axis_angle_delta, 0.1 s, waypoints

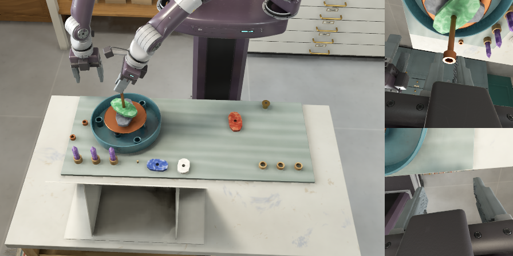R 266 -487 860, 0 0 -100, 10 -99 0, 73. L 397 -349 963, 1 -47 -88, 100 1 0, 19. Base. Camera 1348 -105 1972, -62 -1 -79, -3 100 2

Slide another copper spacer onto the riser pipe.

right rotation: 0.04 -0.01 1.00 0.3
left position: 0.0 0.0 -0.4; rotation: 0.31 0.65 0.70 0.7; gripper: 0.0
base: 0.0 0.0 0.0
